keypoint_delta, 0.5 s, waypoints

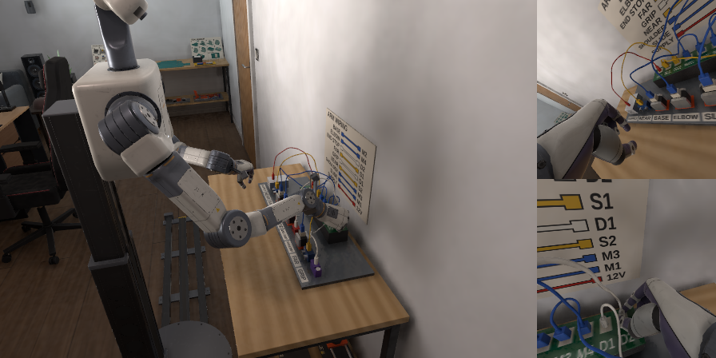R 229 760 1057, 20 80 57, 94 0 -34, 0, tips 16 36 125, 16 58 126, 7 45 63, -10 43 56, -22 42 51. L -113 698 1249, 4 95 30, -61 26 -75, 9, tips 15 -29 124, 15 -64 126, 6 -43 74, -10 -40 66, -21 -39 60. Base. Camera 850, -2 48 88, 100 4 0

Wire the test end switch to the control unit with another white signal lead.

R499513499495501501504501498t502531485i506468483m500500500r500499501l500500500 L500500501498502496504500503t501500500i499501500m500500499l500500500 B500499500
